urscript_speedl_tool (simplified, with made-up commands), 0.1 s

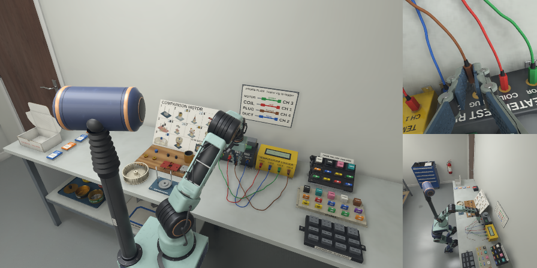R 197 840 1064, 8 98 20, -92 0 38, 14. Base. Camera 909, 0 53 85, 100 0 0

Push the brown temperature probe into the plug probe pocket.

speedl(in_tool([0.000, 0.000, 0.000, 0.00, 0.00, 0.00]), a=5)
rq_move(255)
set_base([0.000, 0.000, 0.00])
